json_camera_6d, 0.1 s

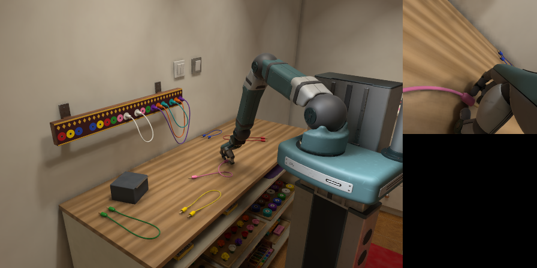R 136 146 1539, 9 90 42, -48 -33 81, 16, tips 17 25 106, 17 69 107, 6 43 74. Base. Camera 1506, 0 -93 -37
{"arm": {"position": [0.136, 0.146, 1.539], "rotation": [-0.872, 0.274, -0.406, -0.482, -0.334, 0.810], "gripper": 0.016, "thumb": [0.017, 0.025, 0.106], "index": [0.017, 0.069, 0.107], "middle": [0.006, 0.043, 0.074]}, "base": [0.000, 0.000, 0.000]}

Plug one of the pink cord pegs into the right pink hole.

{"arm": {"position": [0.132, 0.129, 1.529], "rotation": [-0.875, 0.262, -0.407, -0.479, -0.336, 0.811], "gripper": 0.016, "thumb": [0.017, 0.025, 0.106], "index": [0.017, 0.069, 0.107], "middle": [0.006, 0.043, 0.073]}, "base": [0.000, 0.000, 0.000]}
